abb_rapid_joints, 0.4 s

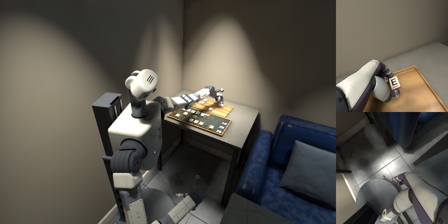R joints 15 29 -52 109 51 -83 54, 285 -30 622, -74 26 -62, 68 25 -70, 96, tips 15 -12 123, 21 106 124, 4 106 125, -13 107 122, -28 104 102. L joints 42 58 23 24 36 -48 12, 480 866 788, 39 -12 -91, -35 -94 -2, 24, tips 15 -20 124, 15 -73 125, 6 -43 74, -10 -40 66, -21 -39 59. Torso joints 594. Base. Camera 371 -681 1672, -21 81 -54, 97 24 -2
T_ROB_R: MoveAbsJ [15.4,28.9,-52.1,108.8,51.0,-83.5,53.6], vmax, fine, tool0;
T_ROB_R: g_MoveTo 96.0;
T_ROB_R: Set_thumb [14.9,-12.0,123.1];
T_ROB_R: Set_index [21.1,105.6,124.2];
T_ROB_R: Set_middle [3.9,106.3,125.3];
T_ROB_R: Set_ring [-12.5,106.7,121.6];
T_ROB_R: Set_little [-28.2,104.4,102.2];
T_ROB_L: MoveAbsJ [41.6,58.4,22.8,24.3,35.6,-48.1,12.0], vmax, fine, tool0;
T_ROB_L: g_MoveTo 23.5;
T_ROB_L: Set_thumb [14.9,-19.7,124.1];
T_ROB_L: Set_index [14.9,-73.5,125.4];
T_ROB_L: Set_middle [6.2,-43.0,74.1];
T_ROB_L: Set_ring [-9.6,-39.9,65.9];
T_ROB_L: Set_little [-21.5,-38.9,59.3];
Set_torso [593.8];
Set_base [0.0,0.0,0.0];

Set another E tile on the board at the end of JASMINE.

T_ROB_L: MoveAbsJ [43.0,58.4,22.4,22.1,35.7,-46.9,10.5], vmax, fine, tool0;
T_ROB_L: g_MoveTo 18.0;
T_ROB_L: Set_thumb [14.9,-22.8,124.1];
T_ROB_L: Set_index [14.9,-67.0,125.4];
T_ROB_L: Set_middle [6.2,-43.2,73.9];
T_ROB_L: Set_little [-21.1,-39.1,58.5];
Set_base [0.1,0.0,0.0];
